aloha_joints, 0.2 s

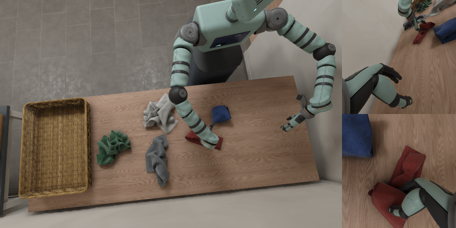R joints 94 45 -102 62 132 -88 21, 554 -249 32, -57 -42 -70, 57 41 -71, 23, tips 13 21 104, 18 57 105, 3 56 105. L joints 72 63 -52 83 114 -70 1, 608 226 150, 0 0 -100, -64 77 0, 46, tips 13 -10 105, 18 -69 106, 3 -69 106. Torso joints 211. Base. Camera 620 -420 1186, -19 3 -98, 22 98 -1
[1.263, 1.104, -0.915, 1.455, 1.994, -1.226, 0.010, 0.57, 0.013, -0.010, 0.105, 0.018, -0.069, 0.106, 0.003, -0.069, 0.106, 1.638, 0.788, -1.783, 1.082, 2.311, -1.528, 0.375, 0.28, 0.013, 0.021, 0.104, 0.018, 0.057, 0.105, 0.003, 0.056, 0.105, 0.211, 0.000, 0.000, 0.000]

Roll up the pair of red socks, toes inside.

[1.263, 1.104, -0.915, 1.455, 1.994, -1.226, 0.010, 0.57, 0.013, -0.010, 0.104, 0.018, -0.069, 0.106, 0.003, -0.069, 0.105, 1.630, 0.851, -1.749, 1.173, 2.223, -1.393, 0.360, 0.33, 0.013, 0.019, 0.104, 0.018, 0.059, 0.105, 0.003, 0.059, 0.105, 0.211, 0.000, 0.000, 0.000]
